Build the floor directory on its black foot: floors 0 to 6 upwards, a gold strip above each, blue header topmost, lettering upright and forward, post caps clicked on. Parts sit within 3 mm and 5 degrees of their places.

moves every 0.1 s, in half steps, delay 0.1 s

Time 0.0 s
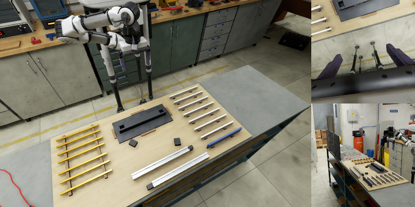C549 R477610404501600500408501460110e396579433

hold
R500494500
R500482500e500482500
R500464500e500464500
R500450500e500452500
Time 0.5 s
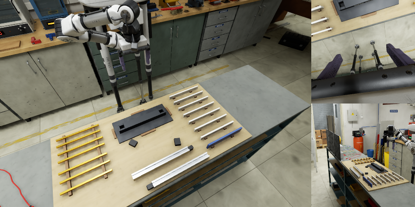C549 R477607404501600500409501460110e396578433

R500444500e503452501
R500452500e502456499
R500458500e500458500
R500462500e500458500
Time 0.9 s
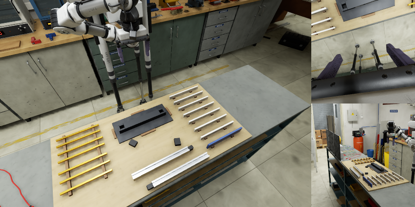C549 R477598404501600500408501460110e396568433

R500466500e498460501
R500480500e497470499
hold
hold
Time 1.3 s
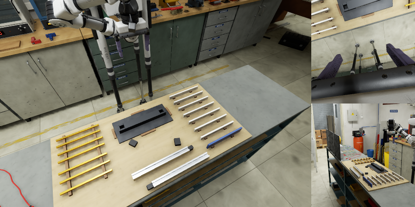C549 R477591404501600500409501460110e396560433

hold
hold
hold
Re501512490
Re502532474
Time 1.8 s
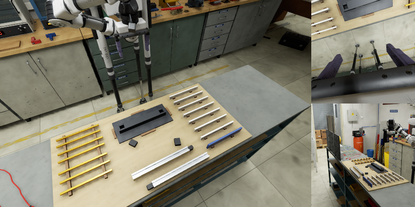C549 R477591404501600500409501460110e396560433

Re504544461
Re505536468
hold
hold
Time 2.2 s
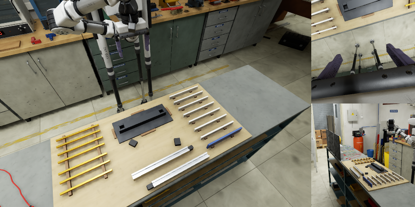C549 R477591403501600500409501460110e396567427

hold
hold
B501501499
B505505492
B512511479
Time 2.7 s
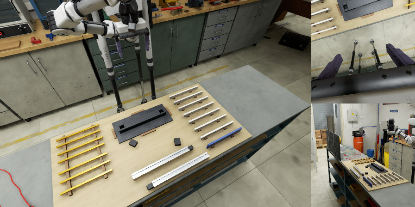C549 R477591403501600500408501460110e396567427

B520519464
B528526451
B534532440
B539535432
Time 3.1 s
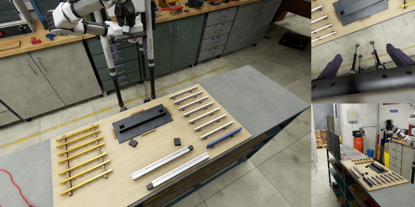C549 R474591396501600500405501468110e396567427

B542537428
B543538428
B541537430
B538534435
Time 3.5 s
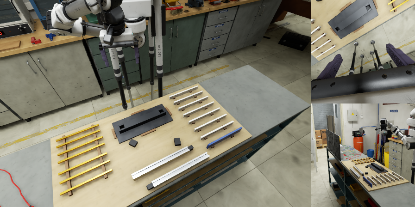C549 R467591383501600500401501485110e395567427

B533529443
B526523454
B518517468
R499498503 B509509482
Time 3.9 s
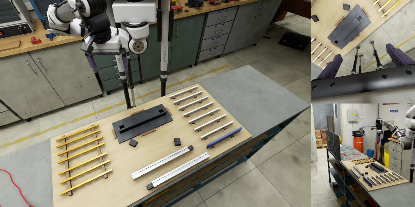C549 R456591370501600500400501505110e394567427

hold
hold
hold
hold
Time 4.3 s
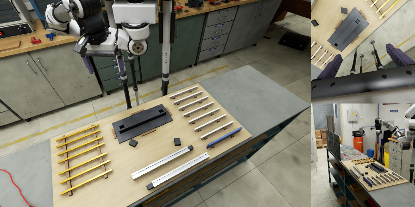C549 R454591369501600500400501508110e394567427

hold
hold
hold
R509510491504504498460
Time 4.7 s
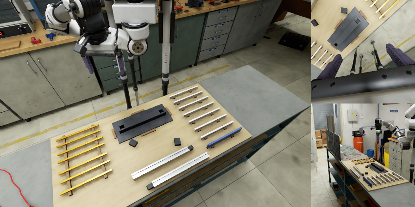C549 R454591369501600500400501508110e394567427

R522528474508512494460
R537544460513522491460
R547556448517528489500
R553562442517530489460
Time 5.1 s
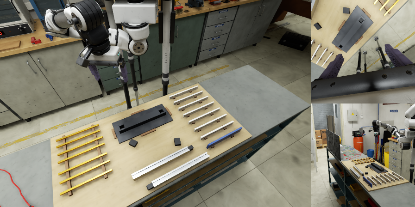C549 R459597363506600507402504519096e395567422

R555564441516530487460
R555562441517530486465
R555562441519530485500
R556562440517530486500
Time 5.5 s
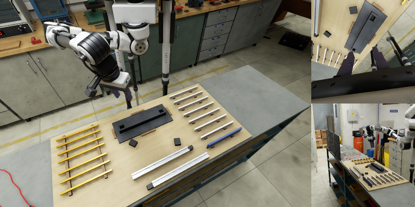C549 R471610351517597518409509540040e399571408

R556562440517530486500
R554562439517528486500
R554562439519528485500
R555562438519530485500
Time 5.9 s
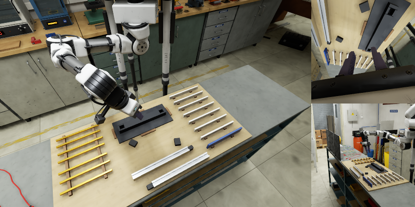C549 R482623338531591526420510559039e405579394

R556562440519530485500
R556562440517528486500
R555562438517528484500
R554562437518530483500
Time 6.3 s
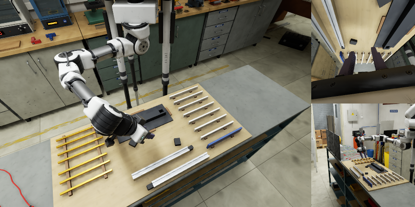C549 R494636326546583531435507576039e412590382

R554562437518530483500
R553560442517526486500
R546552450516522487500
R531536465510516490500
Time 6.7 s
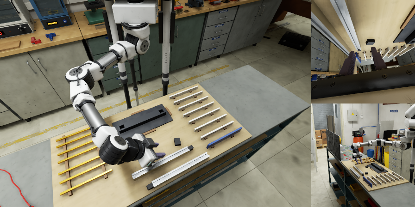C549 R505649314560573532452502588039e421603373

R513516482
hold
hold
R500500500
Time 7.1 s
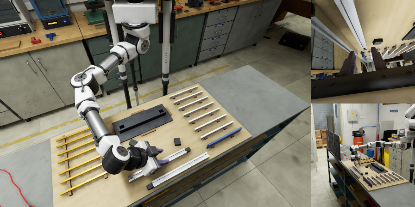C549 R508652310564570531456501590039e425608371

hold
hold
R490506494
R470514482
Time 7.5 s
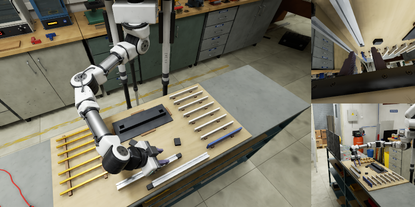C549 R508652310564570530456501590039e425608371

R455526472502502499500
R449536468
R460544476
R479550486
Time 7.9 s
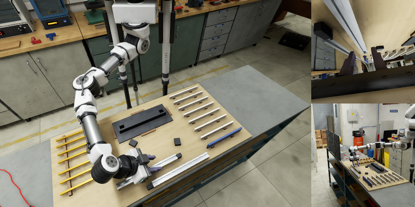C549 R500657305565570530457500590039e426611371

R495548496
R500536500
R500520500498500501460
R500508500
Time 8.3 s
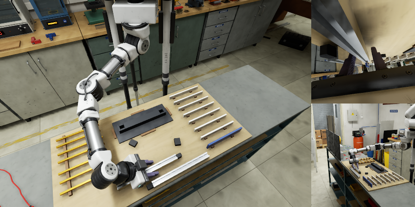C549 R497667304565570531457500590039e428616370

R500502500
hold
hold
hold
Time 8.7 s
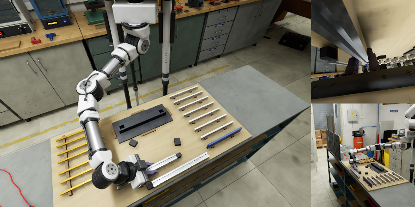C549 R497667304564570530457501590022e428616370

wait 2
R498484501501500502500
R494454506498500505500
R486428517493500513500
R476420531486500525500
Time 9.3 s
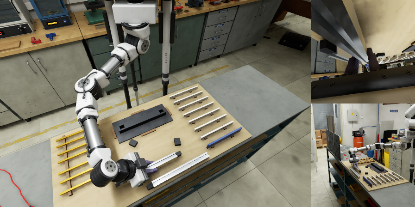C549 R497662304562572529457500590021e427614371

R467422540484500534500
R465428544483500536500
R463436545485500535500
R463442545485498535500
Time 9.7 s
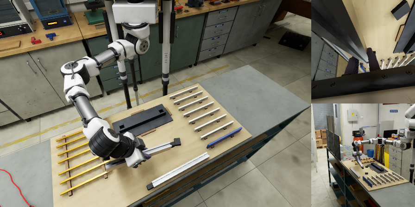C549 R491648311546586521457501590021e417599377

R464446542483498536500
R464450542483500536500
R462454543484500538500
R463456545484500538500
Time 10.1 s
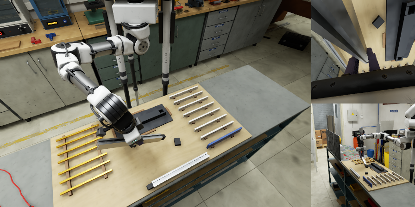C549 R482636322519598508457501590021e412582384

R465458544483500536500
R464460542483500536500
R462462543483500536500
R462462543483500536500
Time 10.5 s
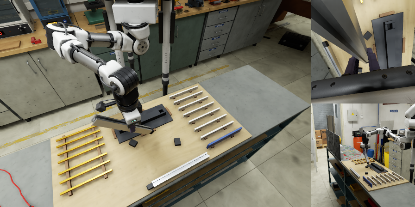C549 R474627331493600495457501590021e411567392

R464462542485500535500
R464462542486500537500
R462464543484500538500
R465464544483500536500
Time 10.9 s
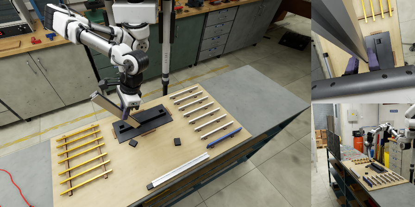C549 R467620340467593484456500590021e412554400

R465464544483500536500
R465464544483500536500
R468476538486500533500
R475496529489500526500
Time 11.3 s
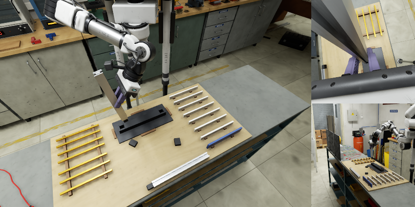C549 R459613349445579472456501590021e413548407

R485506519493500517500
R493506508
R499500503499502503500
R500500500
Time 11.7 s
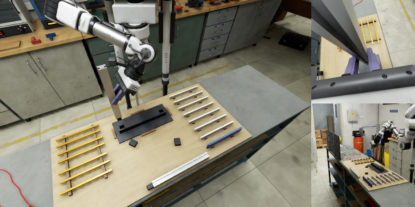C549 R456614352437572469456500590021e413548406

hold
R500514500
R501536502
R503554501
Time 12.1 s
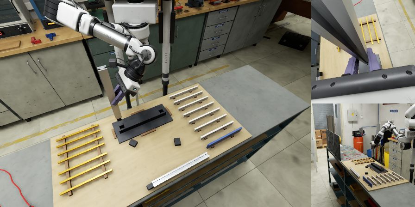C549 R456616352437571470457500590021e414548405

R503558501497500499500
R503550501
R501536502
R500526500
